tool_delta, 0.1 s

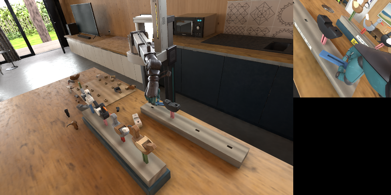R 0 552 763, 11 99 -4, -36 0 -93, 1, tips 18 32 104, 18 64 105, 7 33 77, -9 30 70, -18 31 62. Base. Camera 1541, -6 54 84, 99 11 0

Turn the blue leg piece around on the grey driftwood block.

R498498499501499499499t500502499i500498499m500500500r500500498l501500501 B500500500
